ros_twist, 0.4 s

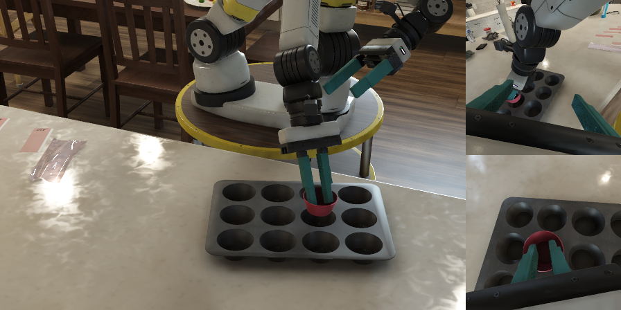R 580 287 75, 41 35 -84, 65 -76 0, 23. L 383 269 224, 72 -52 -47, -68 -65 -34, 110. Camera 1711 580 824, -80 -34 -49, -39 92 0

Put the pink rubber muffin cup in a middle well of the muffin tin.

right_twist: {linear: {x: -0.001, y: -0.003, z: -0.031}, angular: {x: 0.00, y: 0.00, z: 0.00}}
right_gripper: {position: 0.024}
left_twist: {linear: {x: 0.000, y: 0.000, z: 0.000}, angular: {x: 0.00, y: 0.00, z: 0.00}}
left_gripper: {position: 0.110}
